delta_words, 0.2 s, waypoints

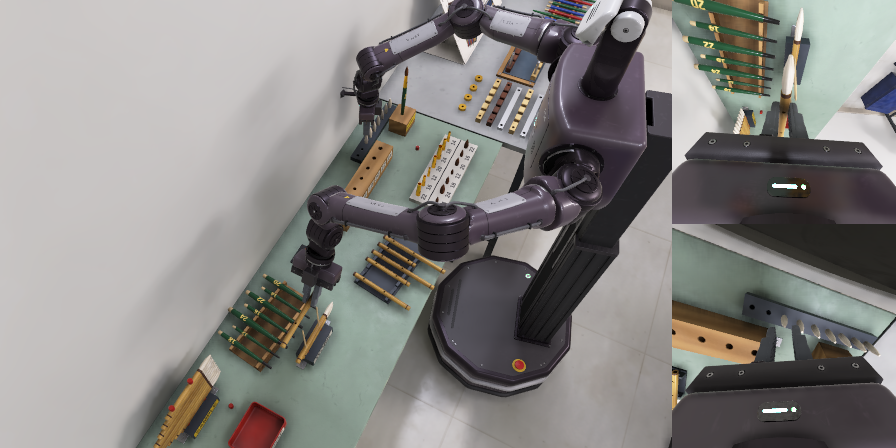R 66 1351 1255, 0 100 0, 8 0 100, 22. L -95 1247 593, -20 90 -37, 88 0 -48, 12. Base. Camera 2220, -2 84 55, 100 3 0

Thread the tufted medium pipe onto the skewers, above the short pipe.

R away 1 L right 5 near 2 tipaway 0 close 12 B500500500
